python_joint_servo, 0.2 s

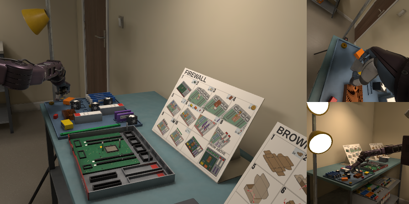R joints 73 4 -90 74 76 -47 -3, 494 174 66, 0 0 -100, 28 96 0, 21, tips 14 16 90, 14 63 92, 5 38 54, -9 35 48, -18 34 44. Torso joints 709. Base. Camera 521 -1211 554, 28 90 -34, 96 -28 4
arm.servo_j([1.275, 0.071, -1.577, 1.293, 1.325, -0.823, -0.061])
arm.gripper.move(0.021)
arm.move_thumb(0.014, 0.016, 0.090)
arm.move_index(0.014, 0.063, 0.092)
arm.move_middle(0.005, 0.038, 0.054)
arm.move_ring(-0.009, 0.035, 0.048)
arm.move_little(-0.018, 0.034, 0.044)
torso.move(0.709)
base.move(0.000, 0.000, 0.000)

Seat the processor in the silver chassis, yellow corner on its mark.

arm.servo_j([1.275, 0.063, -1.578, 1.283, 1.326, -0.824, -0.064])
arm.gripper.move(0.006)
arm.move_thumb(0.014, 0.020, 0.089)
arm.move_index(0.014, 0.059, 0.090)
base.move(0.004, 0.011, 0.056)
